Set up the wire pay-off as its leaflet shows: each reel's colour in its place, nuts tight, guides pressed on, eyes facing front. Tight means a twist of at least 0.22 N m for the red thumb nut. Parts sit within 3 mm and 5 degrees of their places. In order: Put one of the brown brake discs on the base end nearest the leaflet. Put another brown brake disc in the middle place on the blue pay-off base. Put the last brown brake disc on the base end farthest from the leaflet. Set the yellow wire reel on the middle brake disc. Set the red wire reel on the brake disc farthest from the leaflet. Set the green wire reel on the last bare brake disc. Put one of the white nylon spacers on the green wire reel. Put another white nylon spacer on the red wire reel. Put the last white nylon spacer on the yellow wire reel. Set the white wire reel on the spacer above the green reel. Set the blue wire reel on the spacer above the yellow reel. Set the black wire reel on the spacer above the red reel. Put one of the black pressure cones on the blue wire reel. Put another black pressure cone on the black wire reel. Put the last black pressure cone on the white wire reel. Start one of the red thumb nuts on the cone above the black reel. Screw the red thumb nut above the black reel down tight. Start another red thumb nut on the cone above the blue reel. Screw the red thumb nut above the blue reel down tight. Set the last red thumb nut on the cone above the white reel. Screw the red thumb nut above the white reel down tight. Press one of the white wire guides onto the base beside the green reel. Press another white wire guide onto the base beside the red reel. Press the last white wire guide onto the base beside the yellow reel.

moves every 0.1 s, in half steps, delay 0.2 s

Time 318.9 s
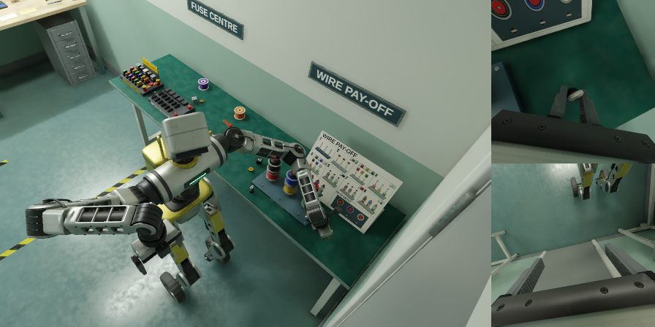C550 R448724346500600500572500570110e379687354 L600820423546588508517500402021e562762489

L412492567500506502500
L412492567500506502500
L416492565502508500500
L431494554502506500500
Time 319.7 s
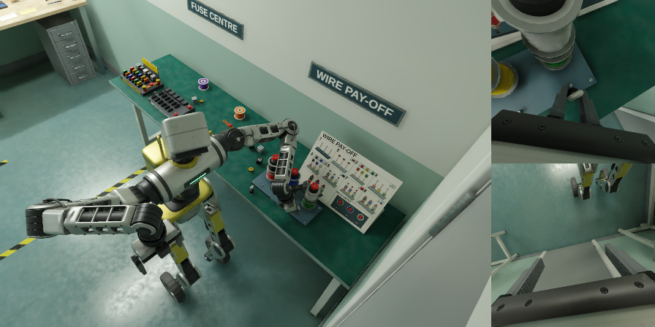C550 R448724346500600500572500570110e379687354 L570817446546588504509500400021e556752513

hold
L518506501
L532514504500500498500
L528520504
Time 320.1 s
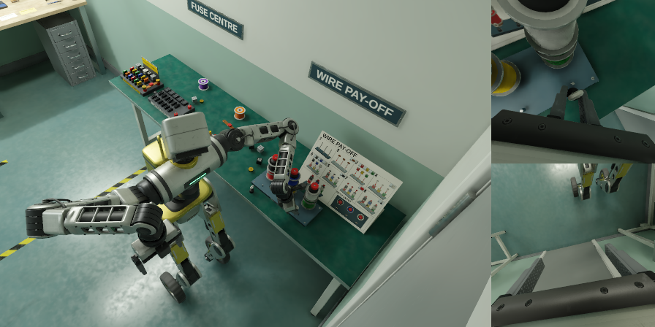C550 R448724346500600500572500570110e379687354 L573818447546588505509500400021e556752513

L514522503
L504522500
L500522500
hold
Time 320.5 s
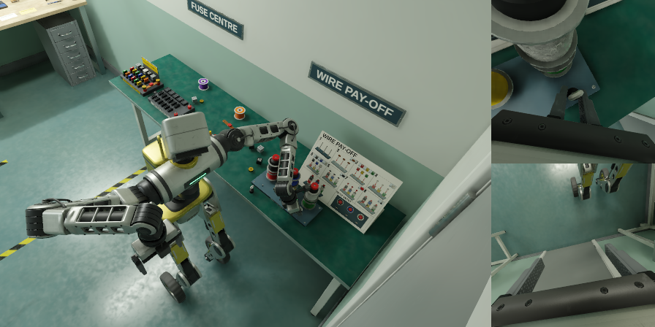C550 R448724346500600500572500570110e379687354 L576822447547588505509500400021e556753513

L500504500
hold
hold
L498510502
L496518504
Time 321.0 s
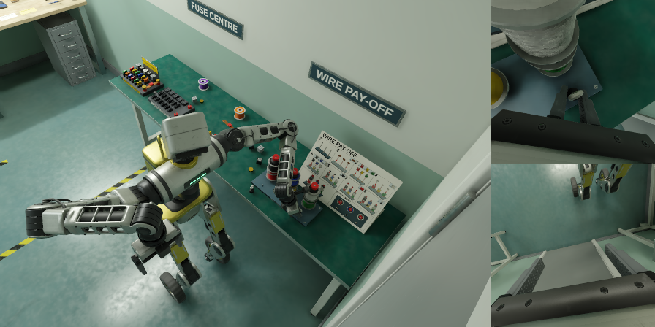C550 R448724346500600500572500570110e379687354 L575824447547588504509500400021e556754513

L492520503
L490524505
L488524505
hold
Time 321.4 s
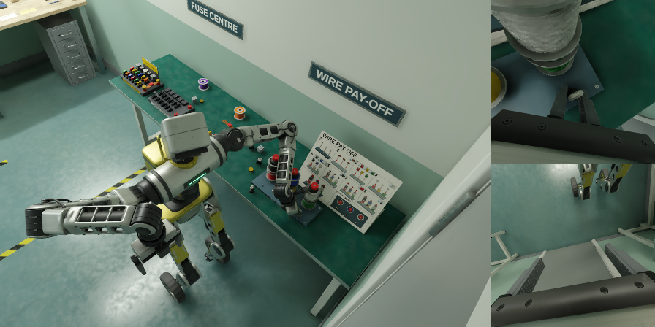C550 R448724346500600500572500570110e379687354 L575825447549587503509499400022e556755513

hold
L494510504
L500502500
L500498500
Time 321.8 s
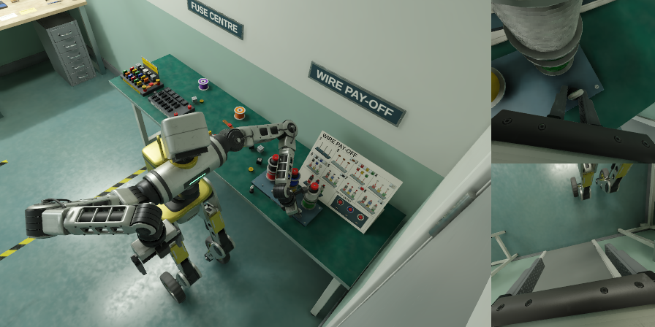C550 R448724346500600500572500570110e379687354 L575826447549587503509499400021e556755513

hold
hold
L500500500
L500502500502500500515
hold
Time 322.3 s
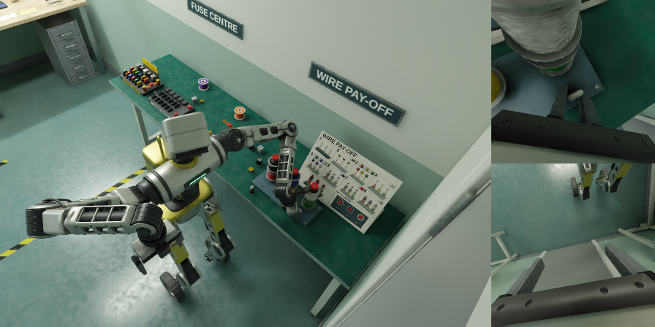C550 R448724346500600500572500570110e379687354 L575826447547588504509499400021e556755513

hold
hold
L498494500
L490472499
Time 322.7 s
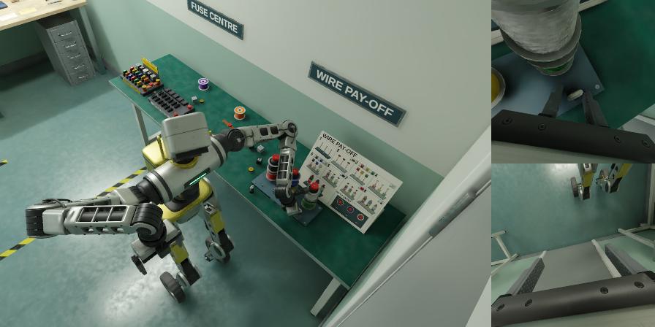C550 R448724346500600500572500570110e379687354 L575826447547588504509500400036e556755513

L484444499e504476504
L482418495500504500500e503468508
L483408489500512500504e501468508
L491436479500522502500e502476506
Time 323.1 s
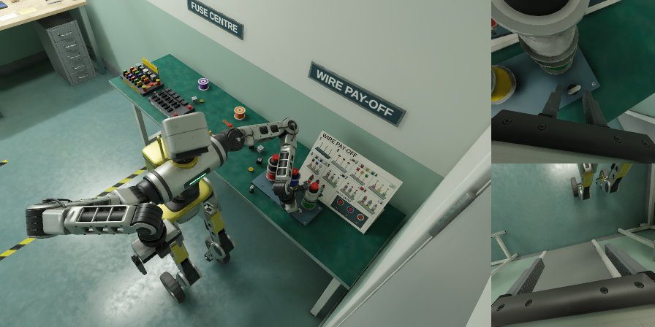C550 R448724346500600500572500570110e379687354 L573815446547588504508500400036e556750514

L502472472500530500500
L506498474502528500500
L503506482500522500500
L501506490500512500500
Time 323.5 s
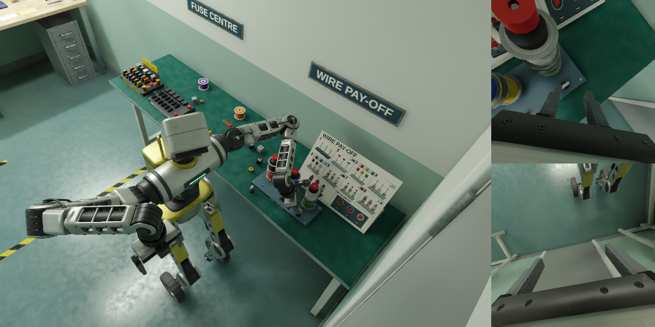C550 R448724346500600500572500570110e379687354 L572806442547588496489501401040e557747515

L500502498500504500500
hold
hold
B498500500
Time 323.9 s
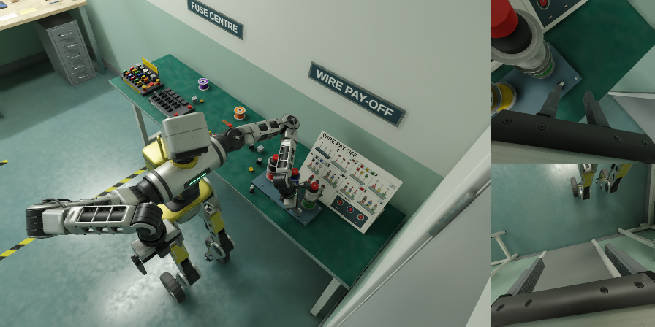C550 R448724346500600500572500570110e379687354 L572807440546588493484501401040e556747515

B493500500
L500500500 B485500500
B476500500
B469500501
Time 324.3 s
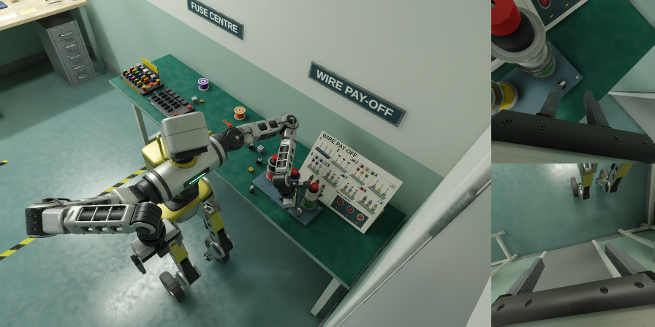C550 R446724348500600500572500570110e377687356 L570807442546588493484501401040e554747517

B462500501
B455500501
B449500501
B444500501
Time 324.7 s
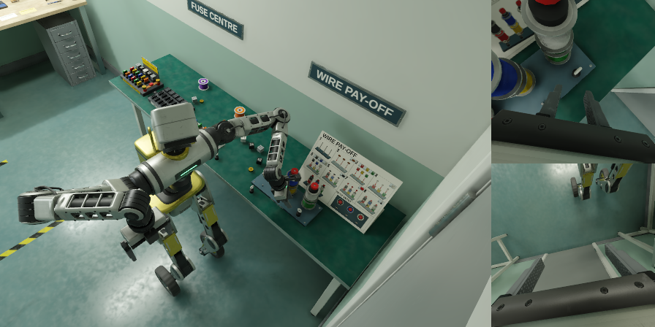C550 R435724359500600500572500570110e366687367 L559807454546588493484501401040e543747529

B439500501
B435500501
B432500501
B430500501
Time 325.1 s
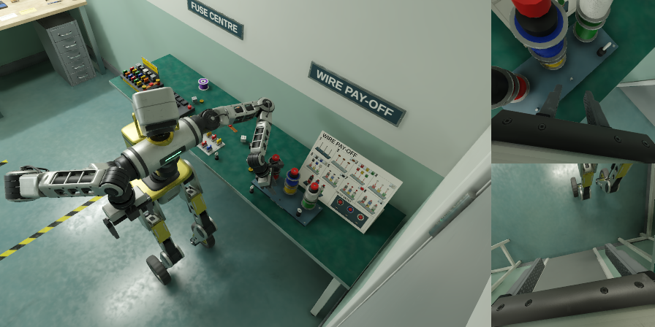C550 R417724378500600500571500570110e348687386 L541807473547588493485500401040e525747547

B428500501
B428500501
B428500501
B430500501
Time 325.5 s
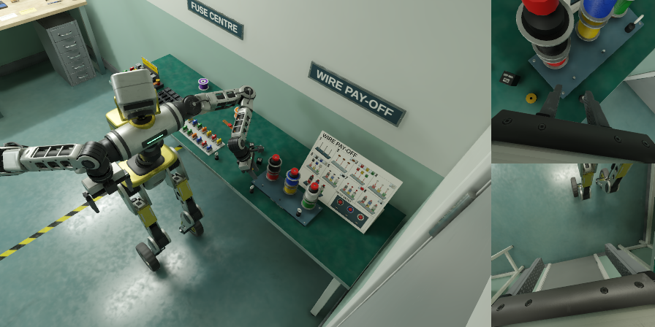C550 R393724402500600500571500570110e327687407 L516807498547588493485500401040e503747570

B432500501
B435500501
B439500501
B443500501
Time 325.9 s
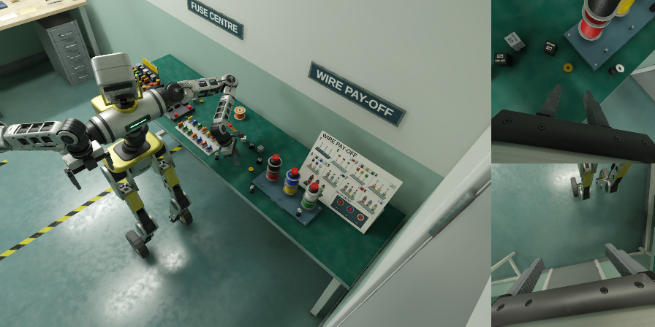C550 R375724421500600500571500570110e306687428 L498807517547588493485500401040e482747591

B449500501
B455500501
B462500501
B469500500
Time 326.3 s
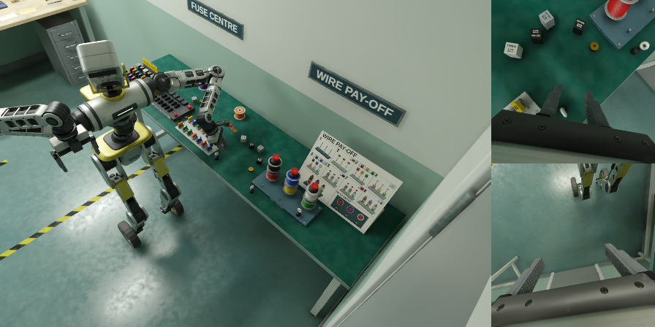C550 R360724437500600499571500571110e290687444 L482807533547588493485500401040e466747607

B476500500
B484500500
B492500501
hold
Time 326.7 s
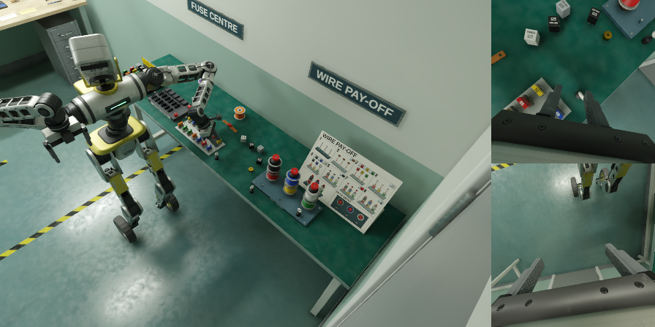C550 R352724445500600499571500571110e283687452 L474807541547588493485500401040e458747615

hold
hold
hold
L500500498500502500500
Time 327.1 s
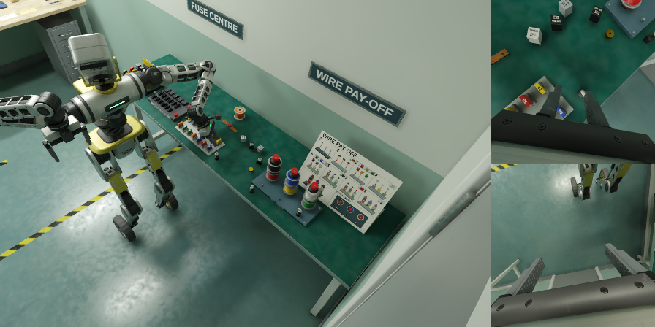C550 R352724445500600500571500571110e282687452 L474807541547588494486500401040e458747616

L501506490500508500500
L499514480498518500500
L498522472498526500500
L498524468500530500500
L500522472500528500500
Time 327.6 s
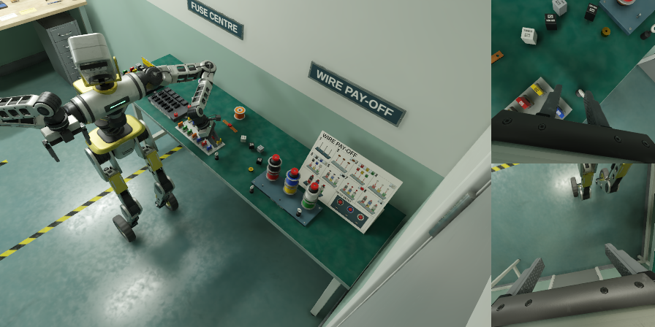C550 R352724445500600500571500571110e282687452 L474809538546588489477500403040e458749615

L499516478500520500500
L499508488500510500500
hold
hold
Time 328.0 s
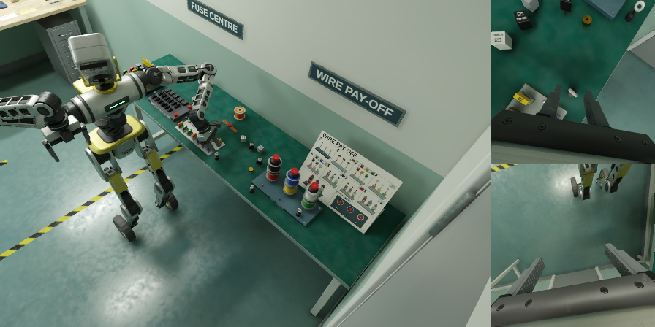C550 R352724445500600500571500571110e282687452 L474813533543588481460500408040e458750613

L500514502
L502528502
L500536502
L500538502
